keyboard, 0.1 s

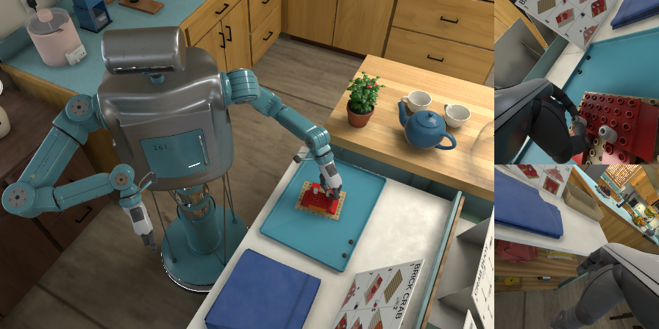R -368 1147 639, 0 100 0, 35 0 -94, 54, tips 15 0 124, 16 95 125, 6 43 74. L 227 1264 860, 2 100 -3, -55 4 84, 4, tips 18 -33 106, 19 -59 108, 6 -44 64. Base. Camera 2130, -4 78 62, 100 6 0

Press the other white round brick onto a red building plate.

L> x4
